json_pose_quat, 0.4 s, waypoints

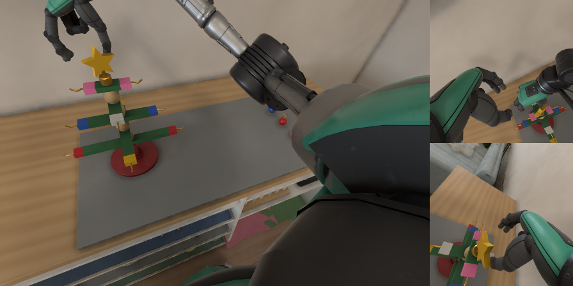R 590 -125 367, 0 1 -100, 51 86 1, 63, tips 14 9 124, 24 88 126, 6 86 126, -10 40 66, -21 39 60. L 588 -69 577, -5 -21 -98, -96 29 -1, 42, tips 15 -18 124, 24 -75 125, 6 -76 125, -10 -40 66, -21 -39 60. Base. Head -40 46. Camera 96 -52 579, 47 -45 -76, -64 -76 5
{"right": {"position": [0.590, -0.125, 0.367], "rotation": [0.001, 0.265, 0.964, 0.004], "gripper": 0.063, "thumb": [0.014, 0.009, 0.124], "index": [0.024, 0.088, 0.126], "middle": [0.006, 0.086, 0.126], "ring": [-0.010, 0.040, 0.066], "little": [-0.021, 0.039, 0.060]}, "left": {"position": [0.588, -0.069, 0.577], "rotation": [0.084, 0.593, -0.798, 0.068], "gripper": 0.042, "thumb": [0.015, -0.018, 0.124], "index": [0.024, -0.075, 0.125], "middle": [0.006, -0.076, 0.125], "ring": [-0.010, -0.040, 0.066], "little": [-0.021, -0.039, 0.060]}, "base": [0.000, 0.000, 0.000], "head": [-0.700, 0.798]}

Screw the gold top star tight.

{"right": {"position": [0.554, -0.111, 0.367], "rotation": [-0.001, 0.207, 0.978, 0.003], "gripper": 0.051, "thumb": [0.015, 0.013, 0.124], "index": [0.024, 0.079, 0.125], "middle": [0.006, 0.078, 0.125], "ring": [-0.010, 0.039, 0.065], "little": [-0.021, 0.040, 0.059]}, "left": {"thumb": [0.015, -0.019, 0.124], "ring": [-0.010, -0.040, 0.065]}}
